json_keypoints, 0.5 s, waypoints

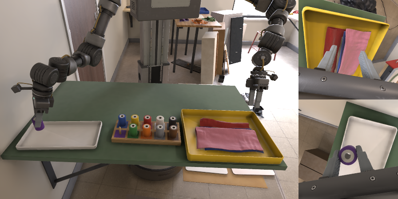R 441 -686 132, 7 -37 -93, -98 -21 0, 34. L 598 252 138, 39 -20 -90, 84 -31 44, 50. Base. Camera 1175 -445 664, -79 26 -55, 30 95 1
{"right": {"points": [432.6, -642.3, 243.0, 468.1, -680.6, 131.6, 414.8, -691.9, 131.7]}, "left": {"points": [550.4, 276.5, 245.3, 627.2, 241.5, 153.2, 568.2, 262.9, 122.4]}, "base": [0.0, 0.0, 0.000]}

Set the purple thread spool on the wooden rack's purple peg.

{"right": {"points": [445.0, -461.2, 242.1, 494.0, -477.4, 130.7, 454.8, -511.9, 130.7]}, "left": {"points": [550.5, 276.3, 245.3, 627.3, 241.2, 153.2, 568.3, 262.7, 122.4]}, "base": [0.1, 0.0, 0.000]}
